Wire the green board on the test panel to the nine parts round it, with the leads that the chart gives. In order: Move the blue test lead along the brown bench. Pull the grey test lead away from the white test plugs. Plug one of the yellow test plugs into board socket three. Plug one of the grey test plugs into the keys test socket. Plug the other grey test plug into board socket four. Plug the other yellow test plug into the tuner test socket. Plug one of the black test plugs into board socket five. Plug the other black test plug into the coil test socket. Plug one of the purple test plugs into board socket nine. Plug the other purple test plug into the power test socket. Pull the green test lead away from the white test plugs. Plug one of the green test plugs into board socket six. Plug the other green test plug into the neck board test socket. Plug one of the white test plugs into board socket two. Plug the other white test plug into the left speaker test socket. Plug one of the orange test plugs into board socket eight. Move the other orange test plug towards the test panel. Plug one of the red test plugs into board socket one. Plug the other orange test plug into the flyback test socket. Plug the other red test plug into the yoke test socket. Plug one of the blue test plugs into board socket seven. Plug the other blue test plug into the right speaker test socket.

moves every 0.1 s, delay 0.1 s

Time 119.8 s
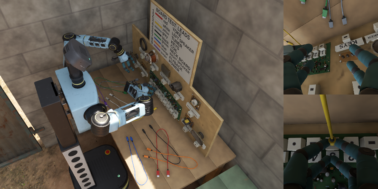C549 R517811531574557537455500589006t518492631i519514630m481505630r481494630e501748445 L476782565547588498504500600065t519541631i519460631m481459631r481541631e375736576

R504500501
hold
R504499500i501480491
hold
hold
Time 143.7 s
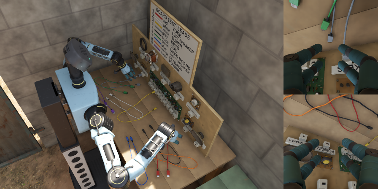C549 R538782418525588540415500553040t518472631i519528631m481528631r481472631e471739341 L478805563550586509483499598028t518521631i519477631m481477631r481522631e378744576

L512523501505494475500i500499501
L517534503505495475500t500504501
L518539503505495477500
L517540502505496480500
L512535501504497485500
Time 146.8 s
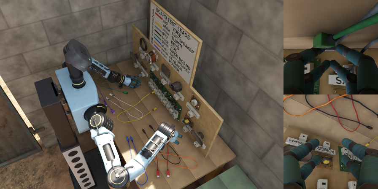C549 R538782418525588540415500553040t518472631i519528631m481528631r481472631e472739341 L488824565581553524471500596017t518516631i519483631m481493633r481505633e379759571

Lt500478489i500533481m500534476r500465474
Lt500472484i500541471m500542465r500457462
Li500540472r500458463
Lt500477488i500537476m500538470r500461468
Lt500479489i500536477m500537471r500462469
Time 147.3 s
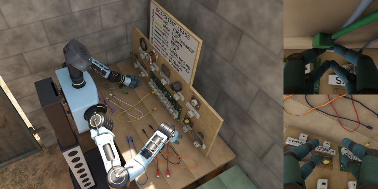C549 R538782418525588540415500553040t518472631i519528631m481528631r481472631e472739341 L488824565581553524471500596010t518512629i519485631m481494632r481503633e379759571

Lt500484493i500528485m500530480r500469478
Lt500490496i500520491m500523487r500476486
Lt500488495i500523489m500525485r500474484
L500500500t500489495i500521490m500524486r500476485
Lt500486494i500525488m500527484r500472482
Lt500483492i500529484m500531480r500468478
Lt500480490i500532481m500534476r500465474
L498500500t500478489i500535478m500537472r500462470
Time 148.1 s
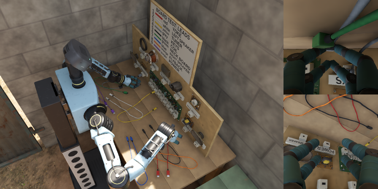C549 R538782418525588540415500553040t518472631i519528631m481528631r481472631e472739341 L488824565581553524471500596011t518513630i519485631m481494632r481504633e379759571

L496499498t500476487i500538474m500540468r500460465
L491498496t500477487i500537475m500539469r500461467
L486497492t500483492i500530483m500532478r500467476
L481494490t500489496i500522490m500524486r500475485
L478491488i500521490m500523487r500476485
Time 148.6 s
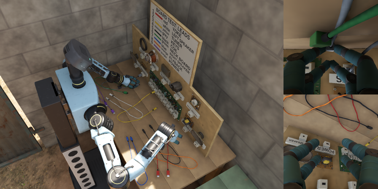C549 R538782418525588540415500553040t518472631i519528631m481528631r481472631e472739341 L486824563581553524471500596011t518512629i519485631m481494632r481503633e378758572

L478488488
L480485490t500487495i500523489m500525485r500474484
L485485492t500484493i500527486m500529482r500470480
L490486495t500482491i500531483m500532478r500467476
L494490497t500479489i500534479m500535474r500464472
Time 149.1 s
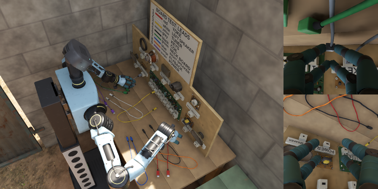C549 R538782418525588540415500553040t518472631i519528631m481528631r481472631e472739341 L478819559581553524471500596011t518513630i519485631m481494632r481504633e373753572

Lt500485493i500527486m500529482r500470480
Lt500490496i500521490m500523487r500476485
hold
hold
L499496497
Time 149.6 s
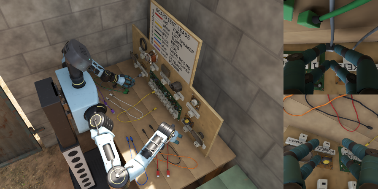C549 R538782418525588540415500553040t518472631i519528631m481528631r481472631e472739341 L477817559581553524471500596011t518513630i519485631m481494632r481504633e372751572

L500492493500499500500
L501486483500498500500
L504480471500497501500
L510475457500496501500
L516473447500495502500
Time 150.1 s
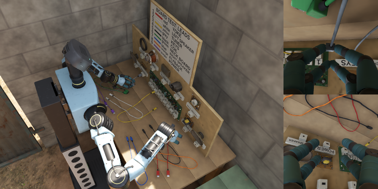C549 R538782418525588540415500553040t518472631i519528631m481528631r481472631e472739341 L478813553580554526469500595011t518513630i519485631m481494632r481504633e372751572

L521475439499494502500t500487495i500523489m500525485r500474484e544546490
L525479437499494502500
L528488440499493501500t500485493i500527486m500529482r500470480
L532495446500493501500t500489495i500521490m500523487r500476485
L539503456500493500500
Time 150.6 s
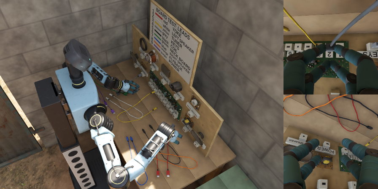C549 R538782418525588540415500553040t518472631i519528631m481528631r481472631e472739341 L487805531577556532461500592011t518513630i519485631m481494632r481504633e388768568

L545510465500493500500
L547515476500495500500t501487495i500523489m500525485r500474484
L546519485500496500500t501484493i500527486m500529482r500470480
L541520492t500482492i500530483m500532478r500467476
L535519497t500479490i500534479m500535474r500464472
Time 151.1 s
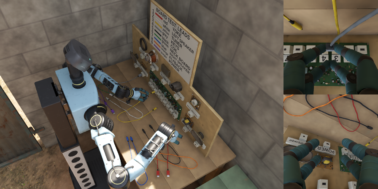C549 R538782418525588540415500553040t518472631i519528631m481528631r481472631e472739341 L505810519573556538454499589011t519513630i519485631m481494632r481504633e409782554

L526515499t500477488i500537476m500538470r500461468
L518511500t500475486i500540472m500541466r500458463
L510507501
hold
L500501501500499500500t500478488i500537475m500538470r500461467
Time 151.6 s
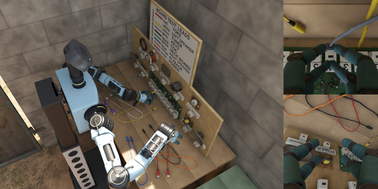C549 R538782418525588540415500553040t518472631i519528631m481528631r481472631e471739341 L514815518573556539454499589010t519512629i519486631m481494632r481503633e416784548

L499500501t500483492i500530482m500532478r500467476
Lt500489495i500522489m500524486r500475484
Lt500490496i500521490m500522487r500476485
hold
Lt500489496m500523487
